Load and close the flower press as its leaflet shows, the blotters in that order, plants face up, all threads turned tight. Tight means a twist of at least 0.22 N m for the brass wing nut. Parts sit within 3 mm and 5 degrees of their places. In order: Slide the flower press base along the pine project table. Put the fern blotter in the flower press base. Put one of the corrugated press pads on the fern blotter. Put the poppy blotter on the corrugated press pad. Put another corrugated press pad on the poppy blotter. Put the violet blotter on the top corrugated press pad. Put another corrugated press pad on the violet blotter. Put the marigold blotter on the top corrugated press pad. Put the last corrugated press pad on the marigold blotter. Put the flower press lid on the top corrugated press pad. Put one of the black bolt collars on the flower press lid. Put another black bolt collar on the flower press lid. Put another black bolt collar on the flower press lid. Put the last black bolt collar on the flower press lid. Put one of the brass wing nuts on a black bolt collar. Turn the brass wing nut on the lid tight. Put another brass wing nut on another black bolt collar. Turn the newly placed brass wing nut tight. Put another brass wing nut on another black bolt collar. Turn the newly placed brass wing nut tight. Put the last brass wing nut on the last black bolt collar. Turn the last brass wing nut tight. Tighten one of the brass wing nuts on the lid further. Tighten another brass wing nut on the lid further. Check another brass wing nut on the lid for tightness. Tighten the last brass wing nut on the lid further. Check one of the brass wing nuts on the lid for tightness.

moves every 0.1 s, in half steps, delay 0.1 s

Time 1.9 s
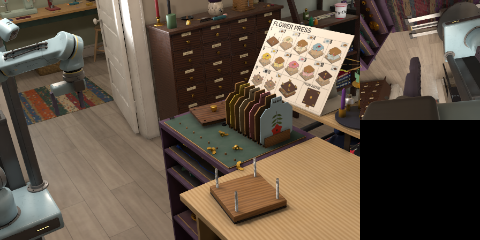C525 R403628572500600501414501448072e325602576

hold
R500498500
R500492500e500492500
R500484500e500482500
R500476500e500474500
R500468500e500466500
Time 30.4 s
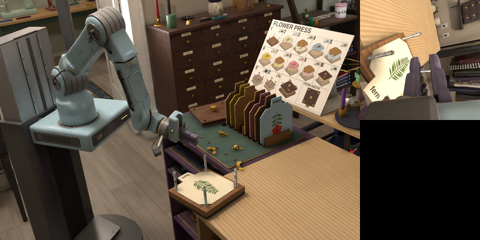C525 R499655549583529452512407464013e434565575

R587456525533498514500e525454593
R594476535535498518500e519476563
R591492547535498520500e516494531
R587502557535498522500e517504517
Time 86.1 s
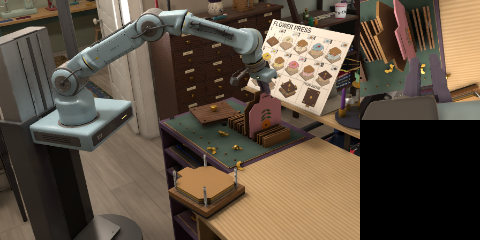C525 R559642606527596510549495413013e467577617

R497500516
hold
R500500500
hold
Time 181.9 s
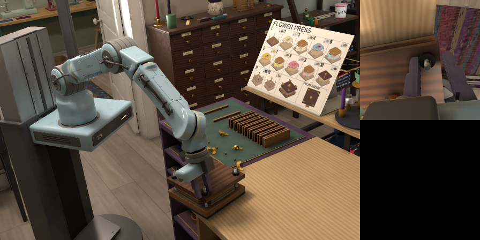C525 R501675505518597481427500432030e443587568

R502460502
R502456502
R511466511504502502500
R523478527506506502500
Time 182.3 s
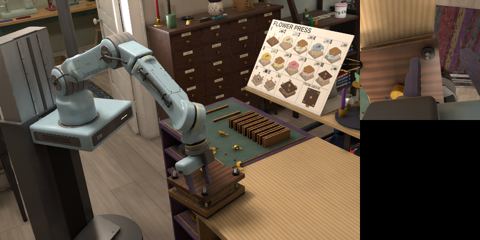C525 R501668506518597481427500432052e442583569

R539482554510510501500
R552476575516514501500
R561484593518516501500
R561500597518518503500
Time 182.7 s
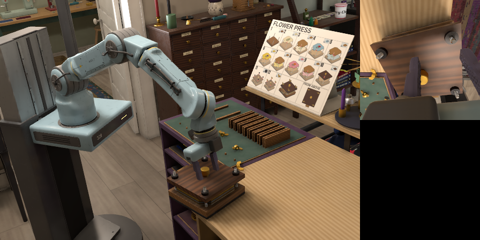C525 R509662517516598488422505437052e447581575

R555516601518518505500
R554526603518518507500
R550534606519518509500
R546538608517518509500
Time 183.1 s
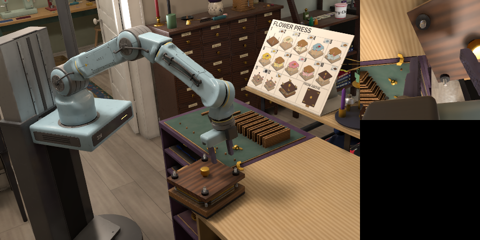C525 R522665539511599500414509450052e455583584

R540542610515518509500
R536544610515518511500
R534546612515516511500
R530546611515516511500
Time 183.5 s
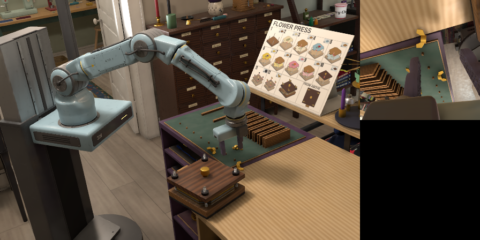C525 R531674563504599510407508463052e464589594

R523542599511516511500
R518536583509512512500
R511526559506508508500
R506514534504506504500
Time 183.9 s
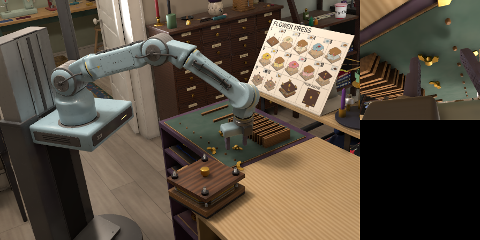C525 R536683585497598519403502475052e471596604

R501508516
hold
R500500500
hold
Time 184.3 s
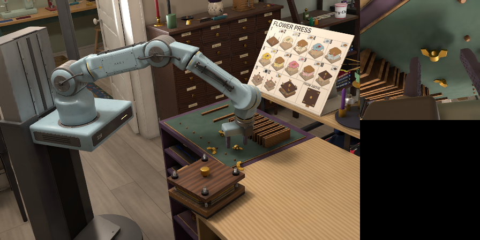C525 R537685590496598521403501477052e472598606

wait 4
R500500498
hold
hold
hold
R500516506
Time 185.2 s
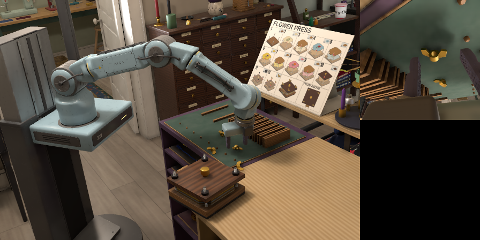C525 R537685589496598521403501477052e472598606

R501532510500502502500
R500532508
R498522504
R496512502
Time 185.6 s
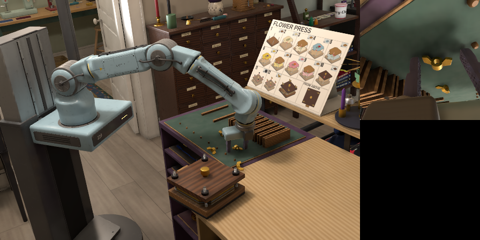C525 R537691591495598521402500478052e473601606

R498504502
hold
hold
R500502502500500500480
hold
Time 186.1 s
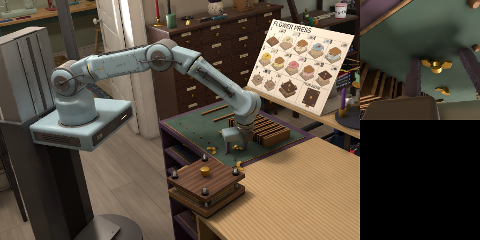C525 R537691591495598521402500478052e473601606

hold
hold
hold
R500502500
R500502500500500500490
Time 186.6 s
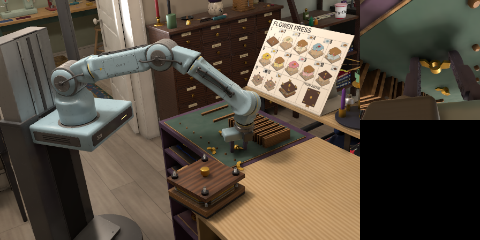C525 R537691591495598520402500478038e473601606

hold
hold
hold
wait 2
R500490500
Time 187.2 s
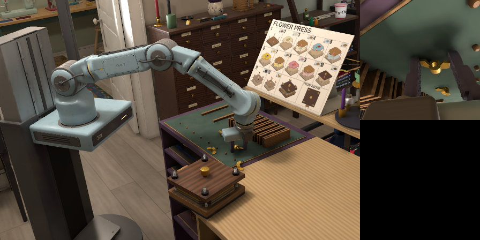C525 R537691591495598520402500478037e473601606

R498476500
R490462493494504506500
R477456485487508513500
R467464476479510517500
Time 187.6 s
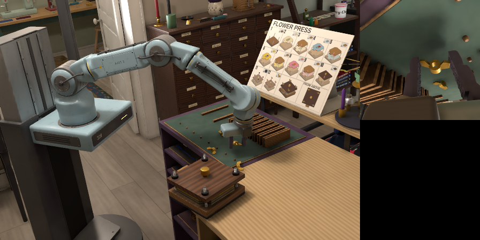C525 R535686590493598518402496480037e472598607

R458478468475512519500
R456486464473512519500
R454486460471512518500
R454484458469512518500
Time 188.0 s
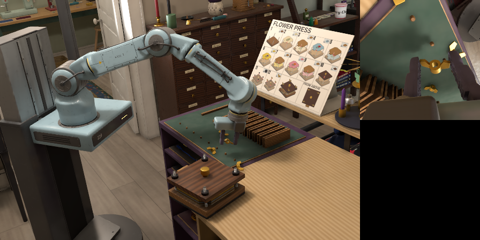C525 R526681583480598500402480491037e472591613

R458486458469512516500
R460484458469510514500
R460480458467510514500
R462478456467510512500
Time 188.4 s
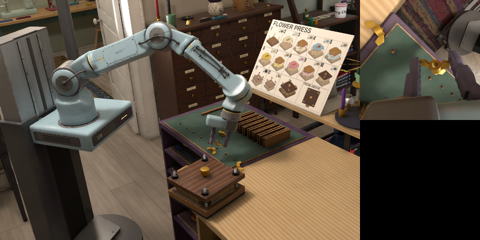C525 R517677574469593480405469505037e473589620

R464480456464510510500
R468480456464508508500
R472480459464506508500
R474482459464506506500
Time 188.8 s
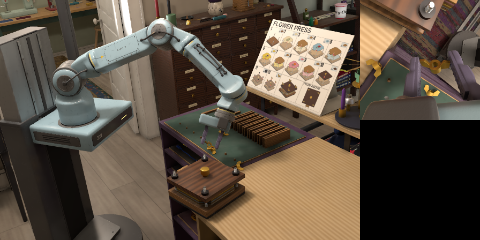C525 R509673564461582459408466520037e474589627

R476482459464506504500
R482484463464504502500
R484484465464504500500
R488486469464504500500
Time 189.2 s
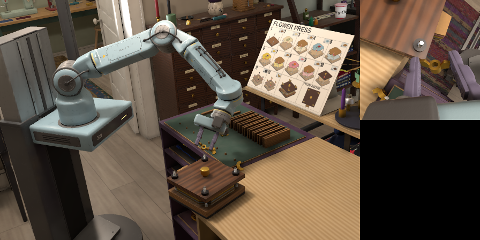C525 R504669556457568440410471533037e476593634

R490484470464502498500
R495486474464500498500
R497484478462500496500
R501486484464500496500
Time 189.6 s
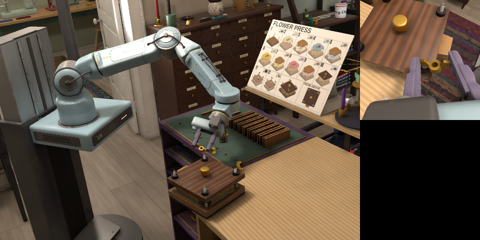C525 R503666549457549424410483540037e478601641

R503484488464498494500
R508484492464496492500
R508486498466496492500e504550530
R508498500476496495500
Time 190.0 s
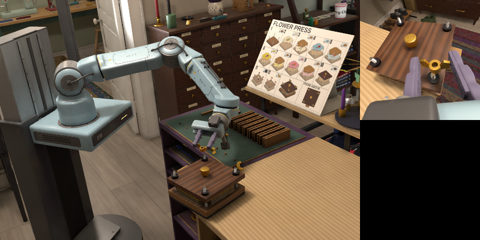C525 R504662547460529413409499541037e479612649

R504510500488498497500
R502510500
R500504502498500500500
hold
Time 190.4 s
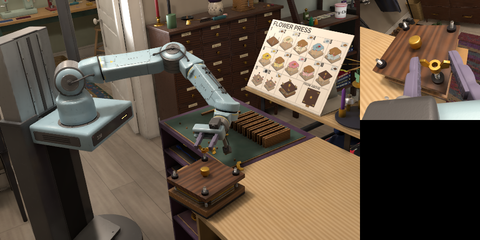C525 R505664547462523410408505540037e479618652

R500500500
hold
hold
hold
R502504502
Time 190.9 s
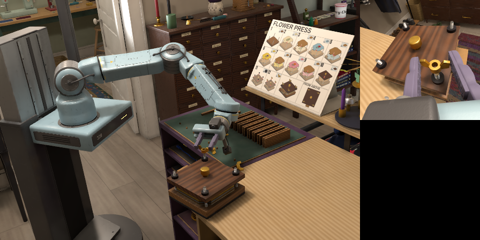C525 R505664547462522410408505540037e479619652

R502510504500500498500
R502512502
R500512500
R500512500
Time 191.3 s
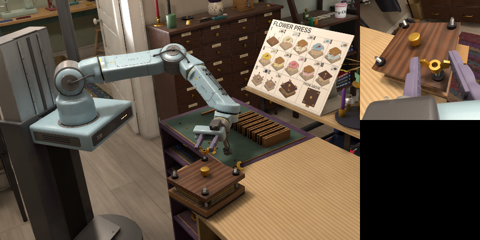C525 R505665547462522410408506540037e479620652

R500512500
R500500500500500500500
hold
hold
